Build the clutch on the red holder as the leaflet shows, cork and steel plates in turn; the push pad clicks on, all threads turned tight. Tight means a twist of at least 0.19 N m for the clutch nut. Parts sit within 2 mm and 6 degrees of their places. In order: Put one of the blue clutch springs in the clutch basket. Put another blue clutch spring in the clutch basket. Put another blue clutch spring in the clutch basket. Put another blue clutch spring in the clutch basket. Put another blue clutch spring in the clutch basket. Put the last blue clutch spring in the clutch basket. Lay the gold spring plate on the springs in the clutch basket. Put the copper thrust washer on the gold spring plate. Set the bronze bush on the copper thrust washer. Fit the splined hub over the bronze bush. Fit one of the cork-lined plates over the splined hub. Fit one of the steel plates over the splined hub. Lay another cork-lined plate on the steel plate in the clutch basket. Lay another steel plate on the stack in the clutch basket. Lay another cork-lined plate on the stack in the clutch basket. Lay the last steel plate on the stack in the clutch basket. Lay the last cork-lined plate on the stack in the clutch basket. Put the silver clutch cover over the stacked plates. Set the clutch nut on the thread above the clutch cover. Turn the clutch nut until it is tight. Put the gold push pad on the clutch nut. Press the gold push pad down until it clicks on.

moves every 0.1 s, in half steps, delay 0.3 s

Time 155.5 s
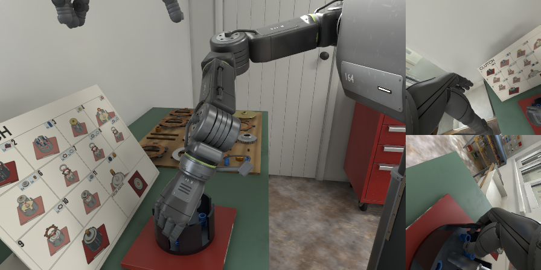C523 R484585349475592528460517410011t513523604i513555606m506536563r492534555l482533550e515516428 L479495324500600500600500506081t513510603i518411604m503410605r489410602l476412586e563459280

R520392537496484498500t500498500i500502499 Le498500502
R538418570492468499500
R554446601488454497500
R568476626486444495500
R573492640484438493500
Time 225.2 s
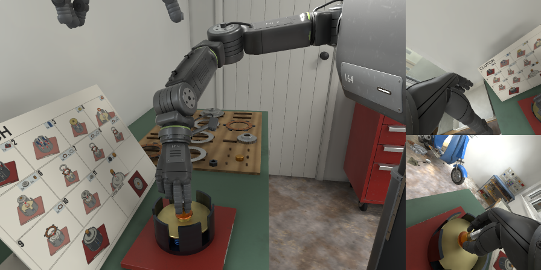C523 R486578359497600499505499400019t514522605i520554605m505554606r491536547l482535543e514511447 L479495324500600500600500506081t513510603i518411604m503410605r489410602l476412586e563459280

Rt499499500m500502499r500499506
Rl500501503
Rl501499504
Rr500500502
hold
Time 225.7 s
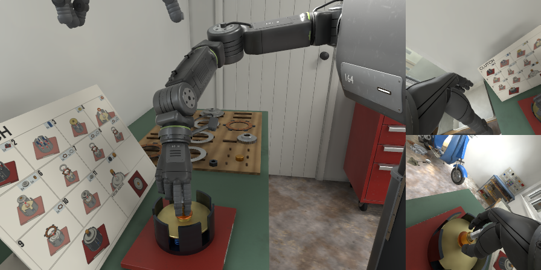C523 R486578359497600499505499400031t513517605i520561605m505562605r491534551l481534546e514511447 L479495324500600500600500506081t513510603i518411604m503410605r489410602l476412586e563459280

Rl500500501
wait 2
R502484502
R504466504
R507434510
R509414521t500498500i500502500m500502500
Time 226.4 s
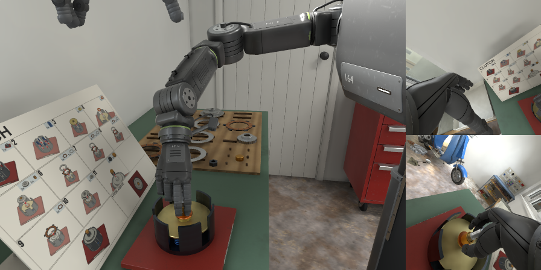C523 R486578359497600499505499400031t513518605i520561605m505562605r491534556l482533550e514511447 L479495324500600500600500506081t513510603i518411604m503410605r489410602l476412586e563459280

R521416549500498500500t500492500i500508500m500507500e505446556
R533434580t500491500i500509500m500509500
R545460611500496498500
R555482635502494498500m500503500
R559496647e552494633
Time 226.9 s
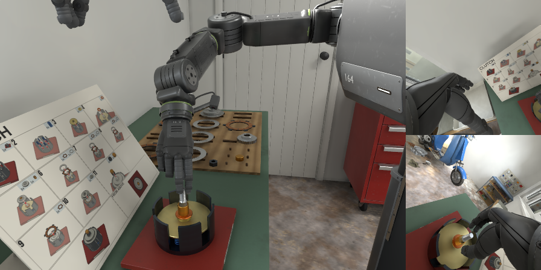C523 R488566363497600499505499400040t513513605i520566605m505566605r491534556l482533550e514505451 L479495324500600500600500506081t513510603i518411604m503410605r489410602l476412586e563459280

R562506652502494498500e567500636
R562510652e576502629
R564514650500494496500e588510629
R564518650502494496500e596514618
R564520650502494496500e605516610
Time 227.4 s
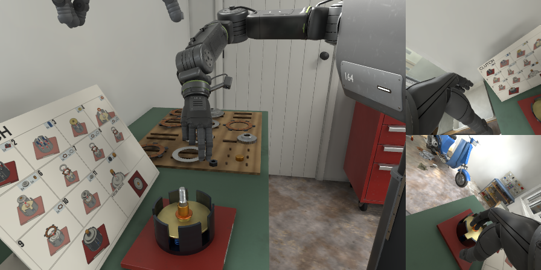C523 R497563388497600499508499400050t513508605i520570605m505571605r491534556l482533550e521500475 L479495324500600500600500506081t513510603i518411604m503410605r489410602l476412586e563459280

R561526650502494498500e615514603
R561528648502494498500
R561532648502494498500
R561534648502494498500
R561536648502494498500
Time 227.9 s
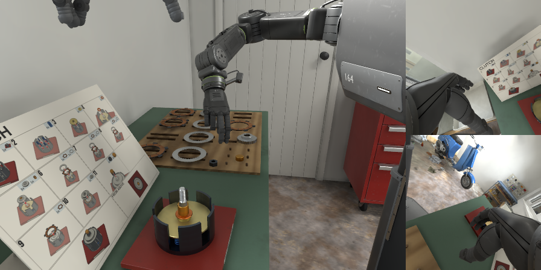C523 R509566417498600499512499401050t513508605i520571605m505571605r491534556l482533550e540502499 L479495325500600500600500506081t513510603i518411604m503410605r489410602l476412586e563459280

R561538646502494498500
R561540646502494498500
R559542647502494498500
R559542643
R554540633502494498500
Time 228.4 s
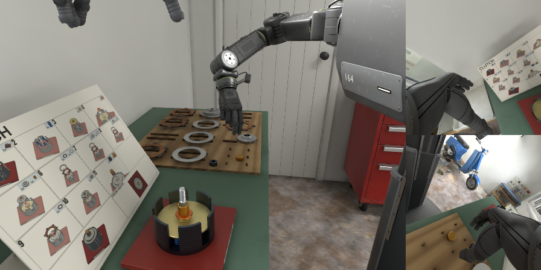C523 R519572443499600499515500401050t513508605i520571605m505571605r491534556l482533550e565505513 L479495325500600500600500506081t513510603i518411604m503410605r489410602l476412586e563459280

R547532607
R535524580
R521514547
hold
hold
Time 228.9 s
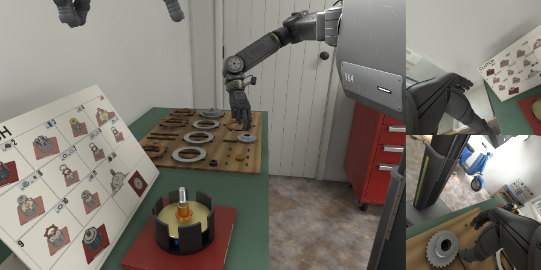C523 R530580471499600499519499402050t513508605i520571605m505571605r491534556l482533550e584505516 L479495325500600500600500506081t513510603i518411604m503410605r489410602l476412586e563459280

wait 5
R502498498
hold
hold
R506506498
R510516497
R514530497
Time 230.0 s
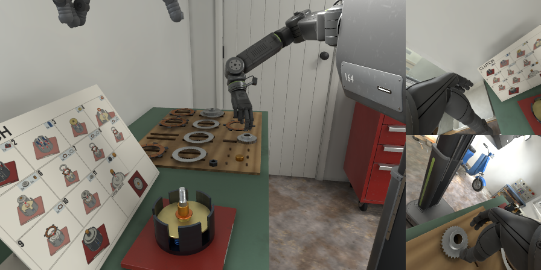C523 R531582475500600500519500402050t513508605i520571605m505571605r491534556l482533550e587504516 L479495325500600500600500506081t513510603i518411604m503410605r489410602l476412586e563459280

R516540497
R514544499
R510540499
R506532500
R504522498
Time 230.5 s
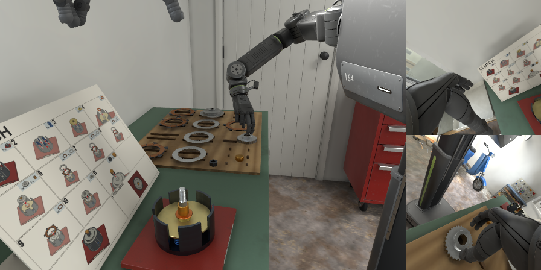C523 R533586475500600500519500402050t513508605i520571605m505571605r491534556l482533550e586505516 L479495325500600500600500506081t513510603i518411604m503410605r489410602l476412586e563459280

hold
hold
R502500500
Rt500502500i500497500m500497500
Rt500504500i500495500m500495500
